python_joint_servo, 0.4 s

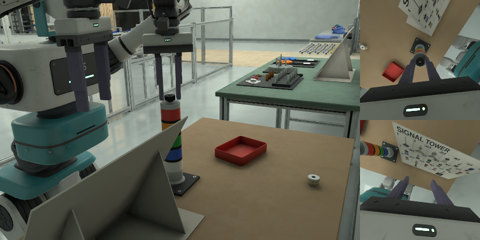R joints 127 44 -89 104 -56 108 -123, 366 -190 1088, 0 0 -100, 16 -99 0, 76. L joints 126 23 -99 95 -56 93 13, 402 67 1037, 0 0 -100, -85 -53 0, 35. Torso joints 273. Base. Camera 837 -693 1265, -45 83 -33, 89 46 -4
right.servo_j([2.224, 0.767, -1.554, 1.823, -0.975, 1.887, -2.145])
right.gripper.move(0.076)
left.servo_j([2.204, 0.400, -1.726, 1.662, -0.982, 1.625, 0.225])
left.gripper.move(0.035)
torso.move(0.273)
base.move(0.000, 0.000, 0.000)

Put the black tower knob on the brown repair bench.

right.servo_j([2.224, 0.766, -1.554, 1.821, -0.974, 1.888, -2.146])
left.servo_j([2.090, 0.409, -1.583, 1.663, -1.073, 1.717, -0.614])
